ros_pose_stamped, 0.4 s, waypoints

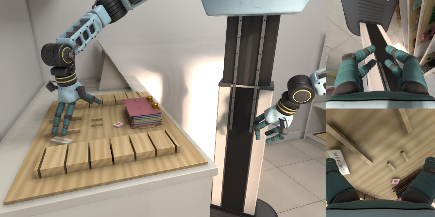R 355 -492 849, -21 0 -98, -98 -2 21, 112, tips 19 -94 113, 19 93 114, -19 94 113, -19 -95 113. L 74 85 760, -31 -35 -88, 22 -93 29, 19, tips 19 18 131, 19 -18 131, -19 -18 131, -19 18 131. Base. Camera 897 42 1140, -86 -37 -34, -39 92 -2
right_pose: {position: {x: 0.3548, y: -0.4922, z: 0.8492}, orientation: {x: 0.712, y: -0.695, z: -0.073, w: 0.074}}
right_gripper: {position: 0.1117}
right_thumb: {thumb_x: 0.0185, thumb_y: -0.0935, thumb_z: 0.1135}
right_index: {index_x: 0.0186, index_y: 0.0929, index_z: 0.1140}
right_middle: {middle_x: -0.0186, middle_y: 0.0945, middle_z: 0.1129}
right_ring: {ring_x: -0.0186, ring_y: -0.0946, ring_z: 0.1129}
left_pose: {position: {x: 0.0738, y: 0.0854, z: 0.7601}, orientation: {x: 0.967, y: 0.085, z: -0.175, w: 0.166}}
left_gripper: {position: 0.0195}
left_thumb: {thumb_x: 0.0186, thumb_y: 0.0176, thumb_z: 0.1307}
left_index: {index_x: 0.0186, index_y: -0.0181, index_z: 0.1308}
left_middle: {middle_x: -0.0186, middle_y: -0.0181, middle_z: 0.1309}
left_ring: {ring_x: -0.0186, ring_y: 0.0181, ring_z: 0.1311}
base: {forward: 0.0000, left: 0.0000, turn_left: 0.000}

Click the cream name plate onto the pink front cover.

right_pose: {position: {x: 0.3548, y: -0.4922, z: 0.8392}, orientation: {x: 0.711, y: -0.696, z: -0.074, w: 0.075}}
right_thumb: {thumb_x: 0.0185, thumb_y: -0.0940, thumb_z: 0.1122}
right_index: {index_x: 0.0186, index_y: 0.0944, index_z: 0.1125}
right_middle: {middle_x: -0.0186, middle_y: 0.0943, middle_z: 0.1131}
right_ring: {ring_x: -0.0186, ring_y: -0.0949, ring_z: 0.1133}
left_pose: {position: {x: 0.0737, y: 0.0857, z: 0.7600}, orientation: {x: 0.967, y: 0.085, z: -0.175, w: 0.166}}
left_gripper: {position: 0.0199}
left_thumb: {thumb_x: 0.0186, thumb_y: 0.0178, thumb_z: 0.1305}
left_index: {index_x: 0.0186, index_y: -0.0184, index_z: 0.1304}
left_middle: {middle_x: -0.0186, middle_y: -0.0184, middle_z: 0.1304}
left_ring: {ring_x: -0.0186, ring_y: 0.0181, ring_z: 0.1304}
